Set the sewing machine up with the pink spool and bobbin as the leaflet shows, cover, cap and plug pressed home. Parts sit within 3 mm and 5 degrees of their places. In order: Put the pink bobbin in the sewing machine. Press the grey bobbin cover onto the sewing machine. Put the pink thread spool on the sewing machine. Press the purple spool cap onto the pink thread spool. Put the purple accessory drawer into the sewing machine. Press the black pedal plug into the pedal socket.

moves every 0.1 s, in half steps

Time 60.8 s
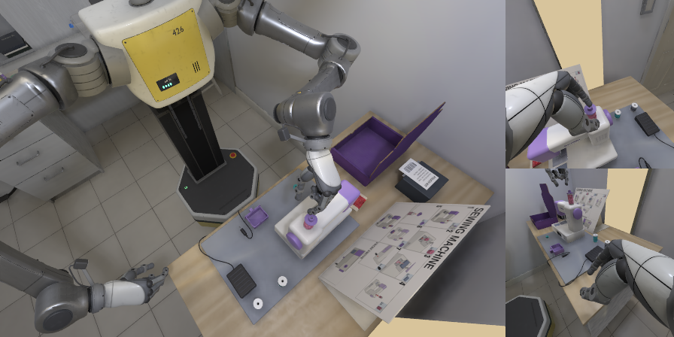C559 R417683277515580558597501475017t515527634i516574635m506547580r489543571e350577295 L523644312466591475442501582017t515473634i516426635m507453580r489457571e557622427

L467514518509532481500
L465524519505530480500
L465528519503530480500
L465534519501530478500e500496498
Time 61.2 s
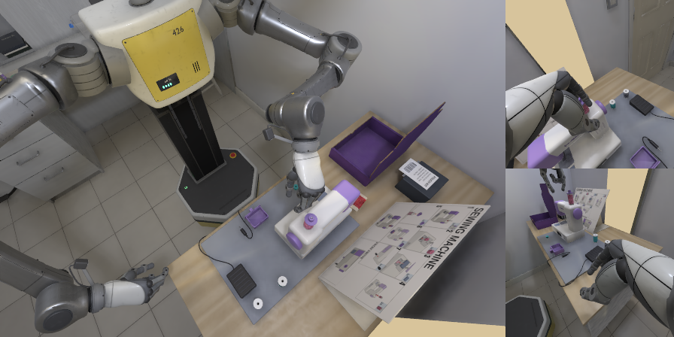C559 R417682277515581557597501475017t515527634i516574635m506547580r489543571e350576295 L517649316475596484461505592017t515473634i516426635m507453580r489457571e557620427

L465536519501530478500
L465538521499530480500
L465542521497530479500
L467544522497530477500
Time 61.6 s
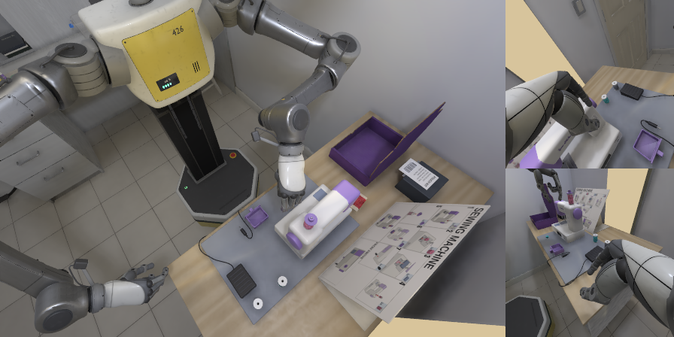C559 R417683277515581557597500475017t515527634i516574635m506547580r489543571e350576295 L509658320488599487484511598017t515473634i516426635m507453580r489457571e557622428

L465546521497530477500
L465548521497530479500
L465550521495530479500
L465550521495530479500
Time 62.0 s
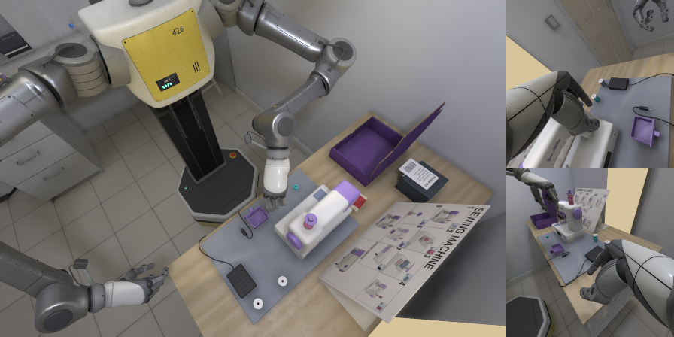C559 R417682277515581557597501475017t515527634i516574635m506547580r489543571e350576295 L502670324504599485511515598017t515473634i516426635m507453580r489457571e556627428

L467550522495530479500
L467550522495530479500
L465552521495530477500
L465552523495528477500
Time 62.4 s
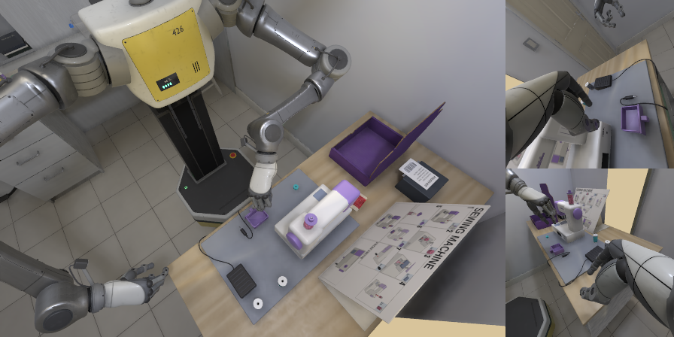C559 R417682277515581557597501475017t515527634i516574635m506547580r489543571e350576295 L495682328517596479535514592017t515473634i516426635m507453580r489457571e554633429

L467550522495528479500
L466550524495530479500e492514497
L467550522495530479500
L469552522497530479500
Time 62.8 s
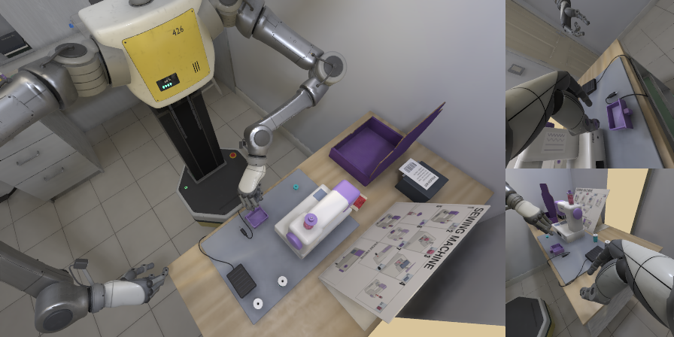C559 R417682277515581557597501475017t515527634i516574635m506547580r489543571e350577295 L488693332526592470557510582017t515473634i516426635m507453580r489457571e551637429

L468552524497530477500
L466550524495528479500
L469548522495528479500
L475540519496522483500
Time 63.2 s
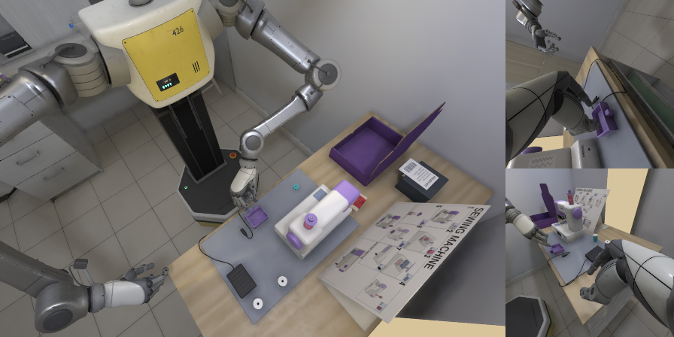C559 R417682277515581557597501475017t515527634i516574635m506547580r489543571e350577295 L481703336534585461574502568017t515473634i516426635m507453580r489457571e548642429

L482528514497516490500
L491514507499508494500
hold
hold
hold
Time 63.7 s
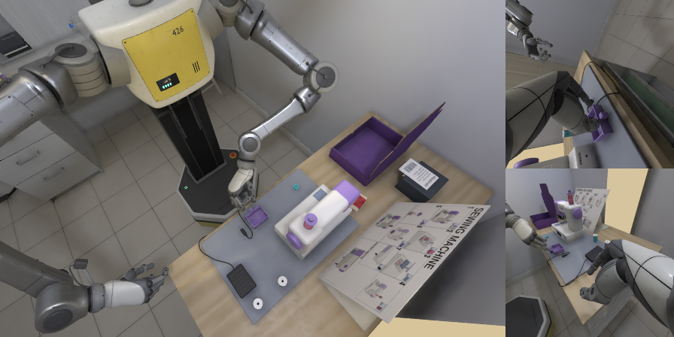C559 R417682277515581557597501475017t515527634i516574635m506547580r489543571e350577295 L480706337535584458577500564017t515473634i516426635m507453580r489457571e547644428

L504522499500502502500t501496500i500503500
L509546495t501494500i500504500
L509542495i500504500
L507522495t501496500i500504500
